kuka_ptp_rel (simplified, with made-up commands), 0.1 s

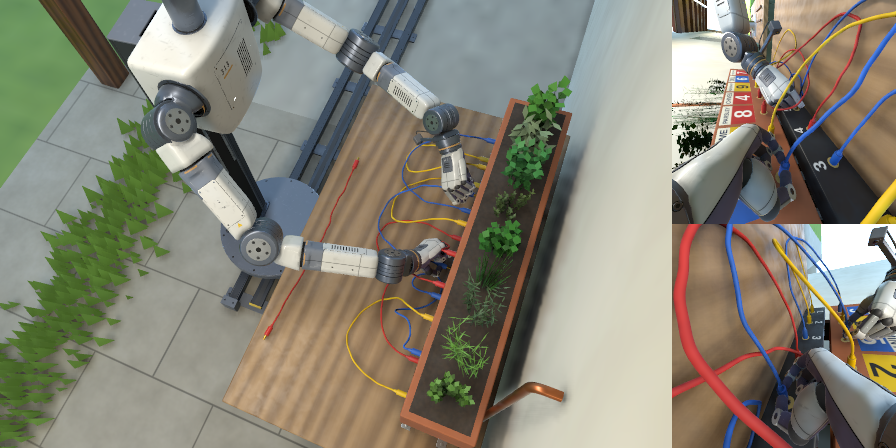R joints 42 24 -40 51 86 -40 -114, 722 -198 29, 66 -3 -75, 4 100 0, 3, tips 17 33 108, 18 57 109, 6 45 62, -10 43 55, -22 42 51. L joints 52 7 -49 55 65 -40 -90, 742 -22 131, 72 -6 -70, 8 100 0, 3, tips 18 -34 106, 19 -58 108, 6 -45 62, -10 -43 56, -22 -42 50. Torso joints 780. Base. Camera 746 -736 1422, -23 37 -90, 94 32 -10

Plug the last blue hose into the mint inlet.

R: PTP_REL {A1 0.04, A2 0.05, A3 -0.02, A4 0.12, A5 -0.07, A6 -0.04, A7 0.16}
R: GRIP(0.0)
L: PTP_REL {A1 0.00, A2 -0.03, A3 0.00, A4 -0.06, A5 0.01, A6 0.03, A7 -0.05}
L: GRIP(0.0)
